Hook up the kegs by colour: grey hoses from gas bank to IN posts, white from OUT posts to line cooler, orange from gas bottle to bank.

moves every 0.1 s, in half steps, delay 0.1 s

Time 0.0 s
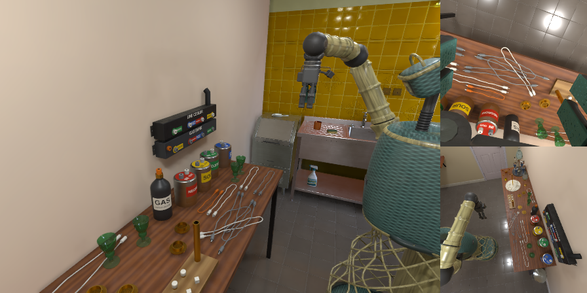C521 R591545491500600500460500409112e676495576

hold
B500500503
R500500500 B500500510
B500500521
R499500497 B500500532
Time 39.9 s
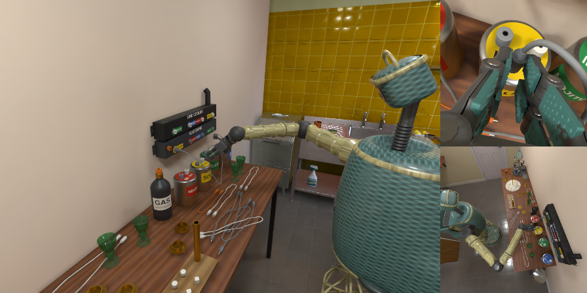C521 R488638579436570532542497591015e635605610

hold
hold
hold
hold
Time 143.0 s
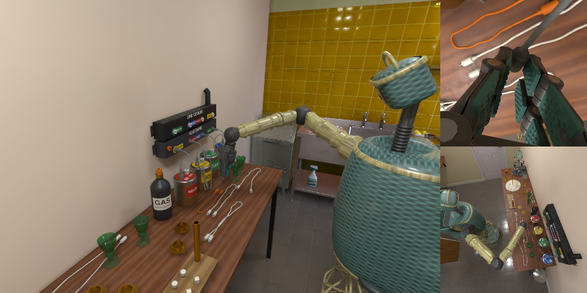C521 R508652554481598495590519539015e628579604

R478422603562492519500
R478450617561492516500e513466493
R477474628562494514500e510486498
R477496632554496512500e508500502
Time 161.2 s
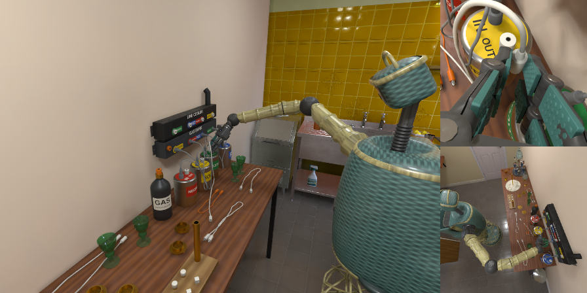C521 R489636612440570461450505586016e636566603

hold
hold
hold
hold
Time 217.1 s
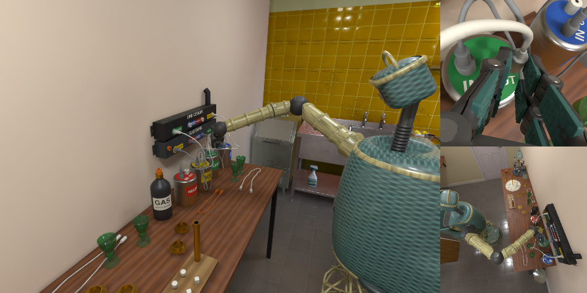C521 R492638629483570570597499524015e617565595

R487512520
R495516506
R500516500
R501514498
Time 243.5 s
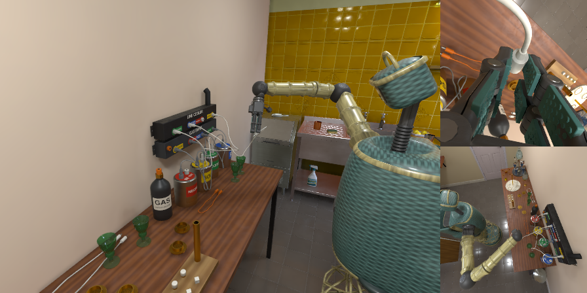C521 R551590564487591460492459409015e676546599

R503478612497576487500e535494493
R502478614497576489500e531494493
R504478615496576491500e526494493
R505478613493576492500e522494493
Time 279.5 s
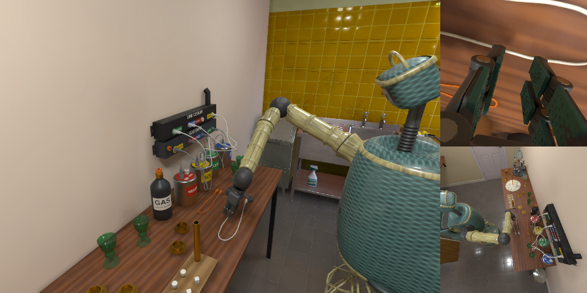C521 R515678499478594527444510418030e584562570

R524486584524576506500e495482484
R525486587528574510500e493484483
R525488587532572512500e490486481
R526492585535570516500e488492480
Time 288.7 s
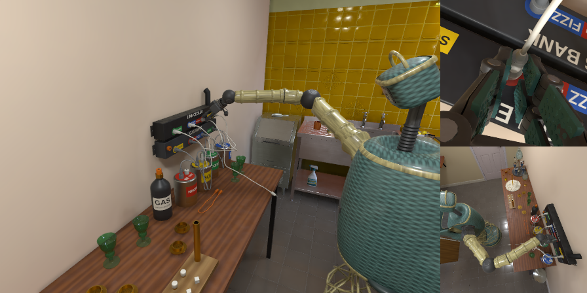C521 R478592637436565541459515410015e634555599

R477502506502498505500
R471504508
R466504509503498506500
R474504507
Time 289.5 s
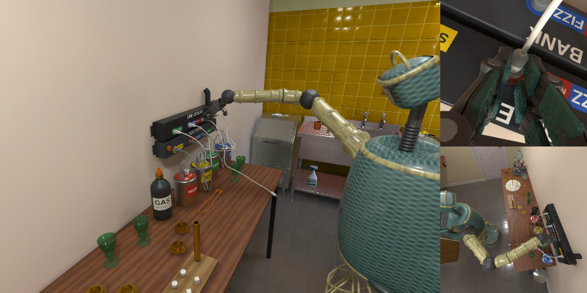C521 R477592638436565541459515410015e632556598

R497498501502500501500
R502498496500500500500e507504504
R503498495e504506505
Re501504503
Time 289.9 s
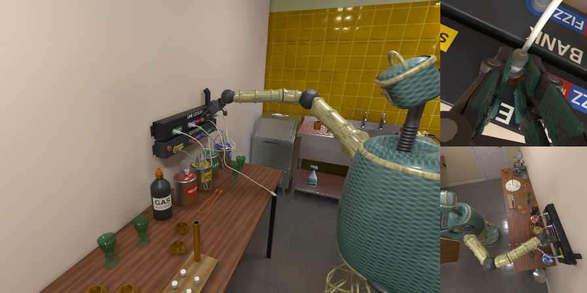C521 R477592638436565541459516410015e633555598

R502498496
hold
R504498497500500500515
hold
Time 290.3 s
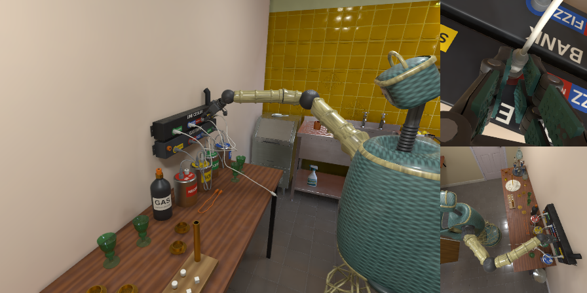C521 R477592638436565540459515410015e633556599

hold
R500496496
R495498493
hold
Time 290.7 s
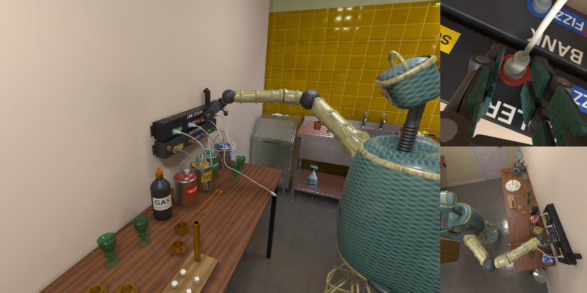C521 R478592638436565541459515410030e634556599

R499498497
hold
hold
hold
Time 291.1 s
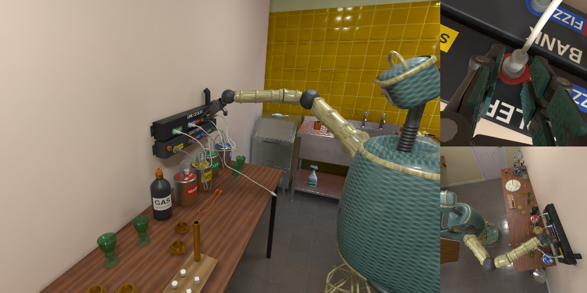C521 R477592638436565541459515410030e634556599

hold
hold
R501498498
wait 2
R515482488
R533466476
R555454459
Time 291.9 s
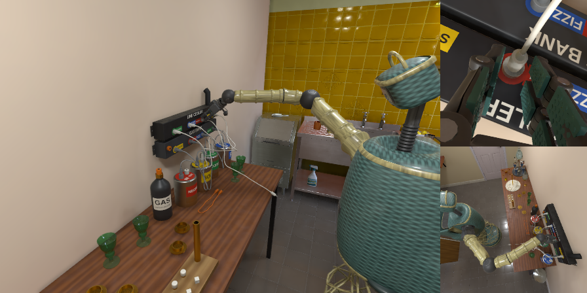C521 R478591637436565541459515410030e635555599

R571458442499500497500e571484510
R580468429505492491500e578488511
R583484422511482483500e574490509
R585502418517470471500e566492507
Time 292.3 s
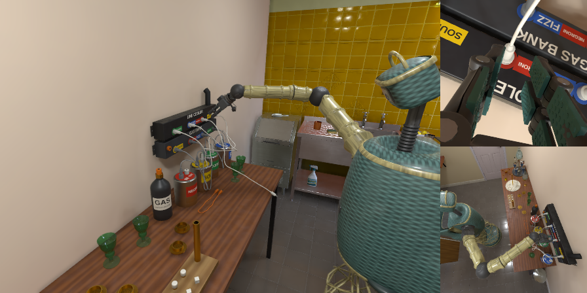C521 R493583626436566540461518410030e650551601

R583514419523460460500e554496505
R577530425524450454500e546500503
R572542434525446452500e537504503
R572552438524442454500e533510506
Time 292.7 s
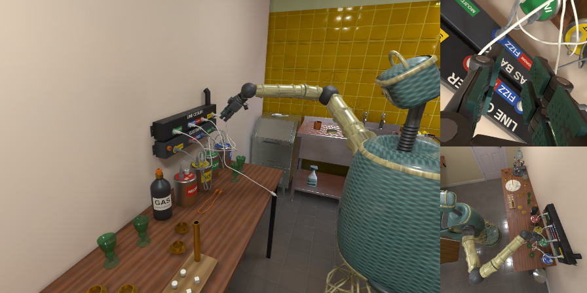C521 R511585610443574535494539408030e663550602

R572556443521440455500e532514508
R571562445519438456500e527518509
R569564445518438457500e524520510
R565566448514436460500
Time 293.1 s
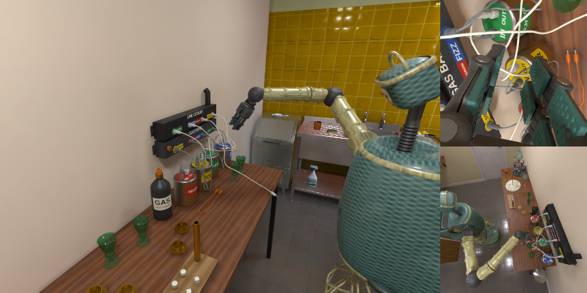C521 R527597597456585527546548425030e670553604

R567568449511434461500
R567570449509434464500
R567570449507432465500e517530511
R565570453504430466500e514534512
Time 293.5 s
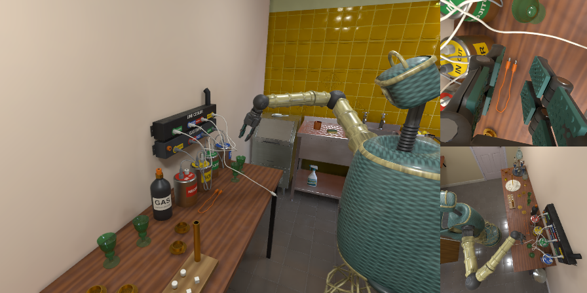C521 R541611587469593519585536463030e676558606

R563574456503430468500e512532511
R562576458500430470500e512532511
R563578461497428471500e512534511
R560582466493428474500e511534510
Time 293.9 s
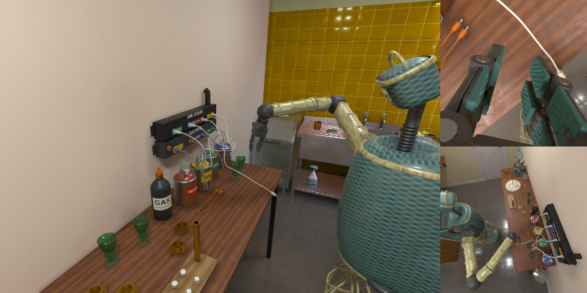C521 R555627577484598510598515513030e679565609

R557584469492430476500e508538511
R556590475489430478500
R553594480488434480500
R549590485489448486500
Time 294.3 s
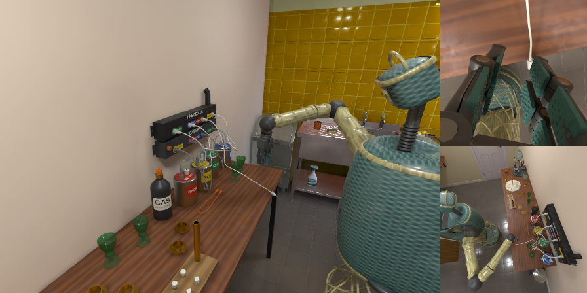C521 R568646571499600500578501562030e681574611

R543584486491462491500
R534566491494478495500
R523546494496490498500
R513524496
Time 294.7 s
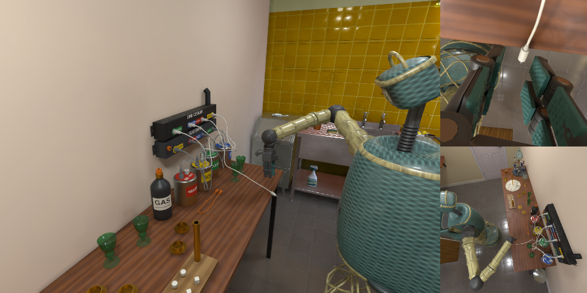C521 R578664569508600494557500582030e683581612

hold
hold
hold
R508512502496500491500
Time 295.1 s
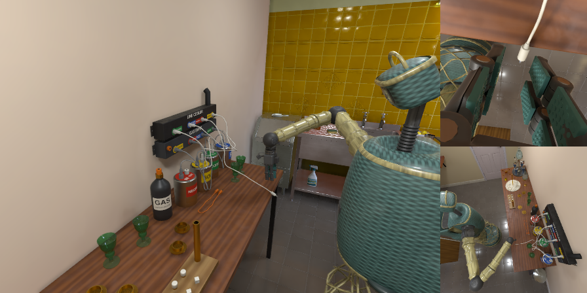C521 R579667568508599494555501583030e684582613

R519526503490498484500e485510503
R529538506485496477500
R532546508482496473500
R519544507488498480500
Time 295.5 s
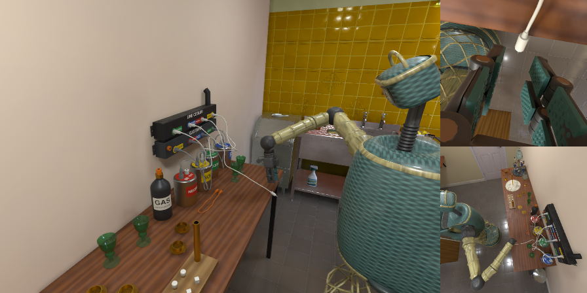C521 R584674570522597486554500584030e682584613

R504536505494498490500
R501520503
R500506500
hold
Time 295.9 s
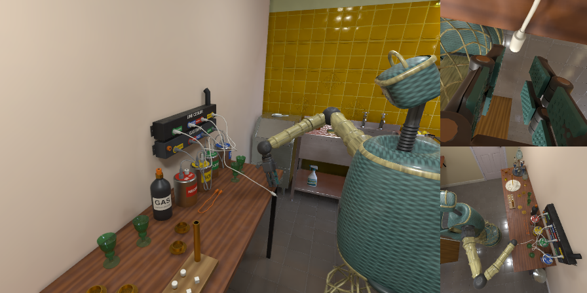C521 R585680571529594482553500585030e677584614

hold
R506518492
R515540488
R514548489
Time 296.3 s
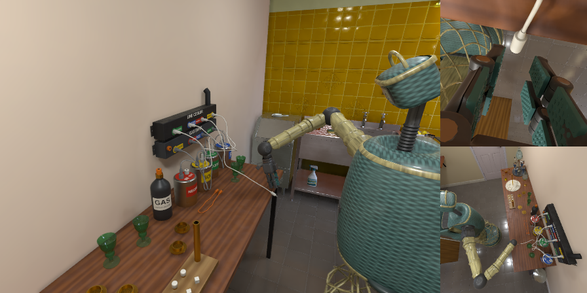C521 R586683570529594482553500585030e677584614

R508546493
R502538496
R497528501
R497516501
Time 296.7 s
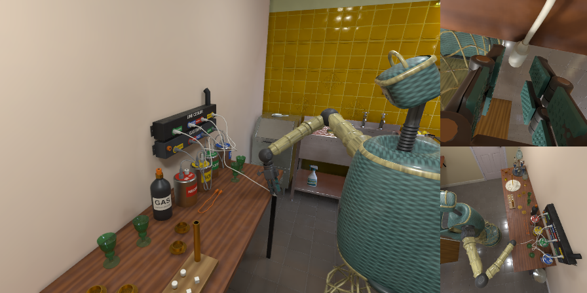C521 R588692569529594482553500585030e674586614

hold
hold
R501498498502500501470
hold
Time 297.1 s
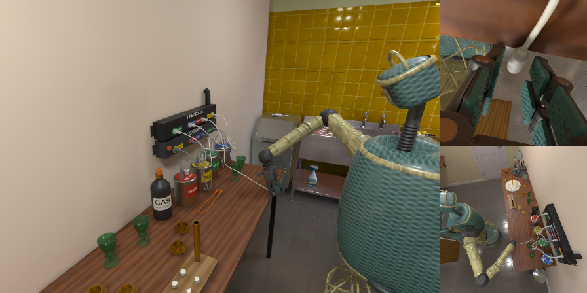C521 R588694569529594482553500585030e673586614

R498498499
Re502508501
hold
hold
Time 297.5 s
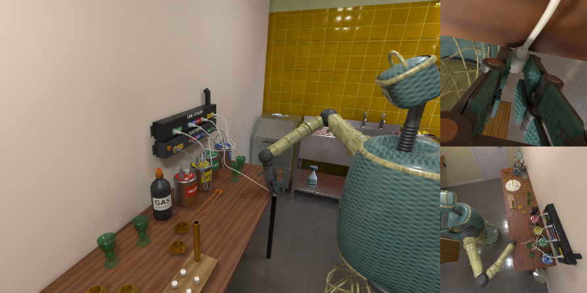C521 R587693569528594483553500585015e674587614

hold
R501500498
hold
R503500499
hold
R500500500
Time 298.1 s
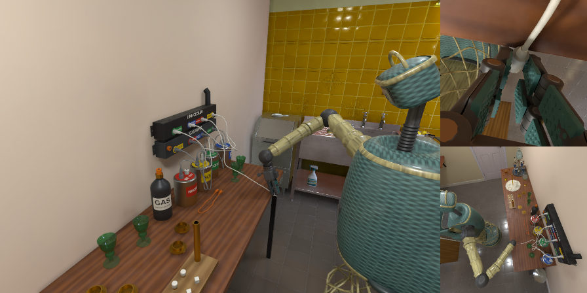C521 R588694569528594483553500585015e674587614

hold
hold
R497478494
R492454485
R476436463501500503500
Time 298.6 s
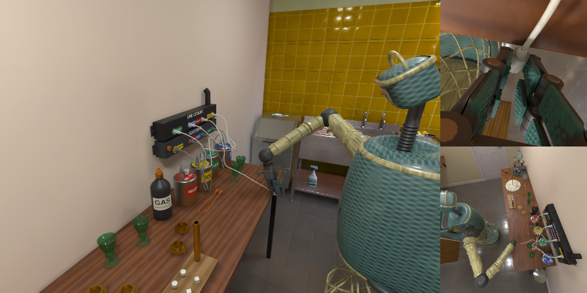C521 R587691569528594483553500585015e674587614

R457432439502500505500
R440440424508500511500e436456489
R429450416513502518500e427448485
R423458413518502525500e420448481
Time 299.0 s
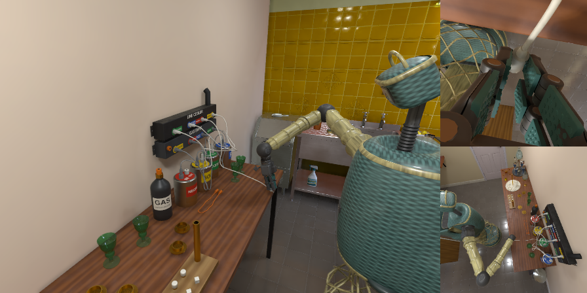C521 R577677555522597487553499585015e667579613

R422460415519502528500e416446475
R413458419519502528500e408440468
R406458429519502528500e406440460
R402456438520502531500e408442455
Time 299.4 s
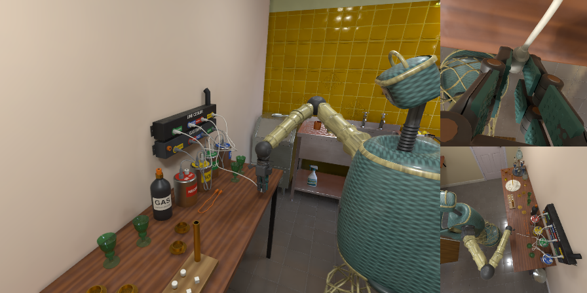C521 R560669537503600501555497584015e648566607

R398454445520500531500e410446451
R394452452520500531500e414448449
R391452462520502531500e418452444
R388450469520502531500e426458444
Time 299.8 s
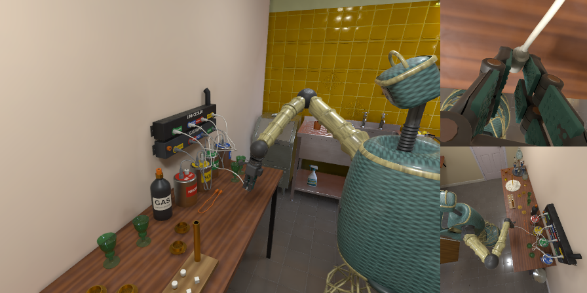C521 R538659526482597516556497583015e628554596

R387450475520500531500e428464443
R384450481520500531500e432468444
R384450489520502531500e437474447
R384454507520502531500e448482453
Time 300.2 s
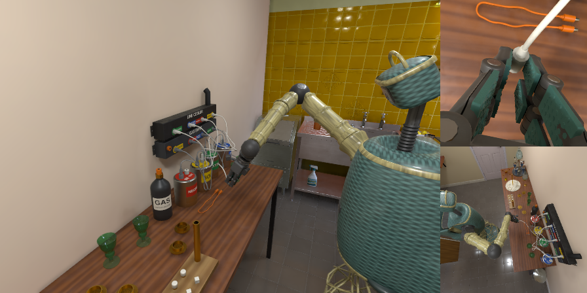C521 R514648520462588530557497582015e612545583

R386458524520500531500e458492465
R393468550518500530500e471504483
R403482574518500527500e481516497
R417498581512500520500e487526507
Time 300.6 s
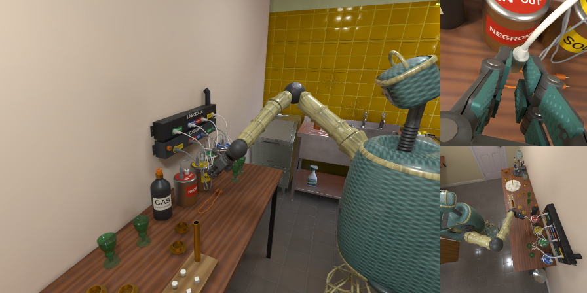C521 R490640527446573541559498581015e602543575

R428506578507500513500e490528511
R446512565e492526512
R465512545e494518508
R483506525502500501500e497510505
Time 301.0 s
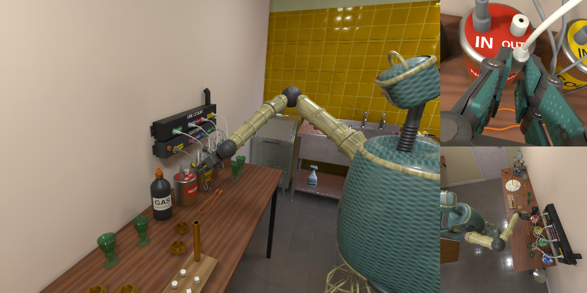C521 R476642541440568543559500581015e600549576

hold
hold
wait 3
R499500502
hold
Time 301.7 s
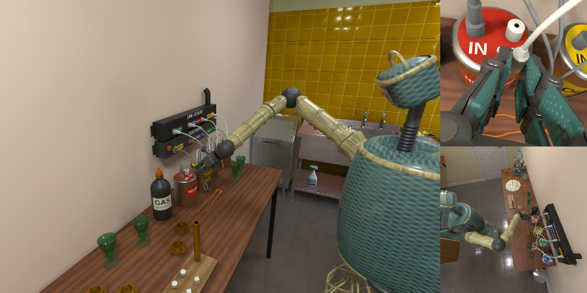C521 R475643543440567544559499581015e599550577

hold
hold
R485498508
R468498517
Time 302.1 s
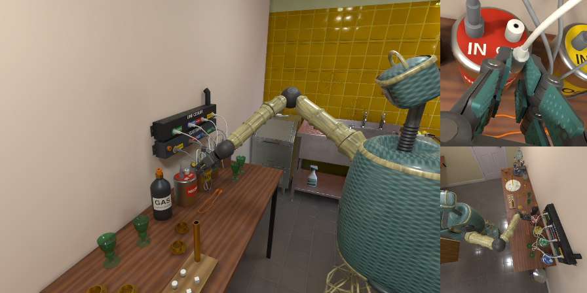C521 R474643544440567544559499581015e599550577

R461500523e487512495
R460500524501500503500e488516498
R463496524e486514497
R467496521
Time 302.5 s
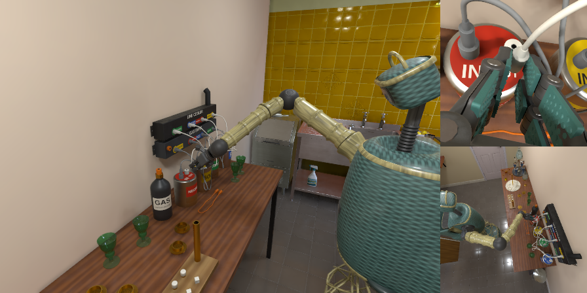C521 R466643549440567544559499581015e596552576

R472496515
R478496511
R484498510
R486504509
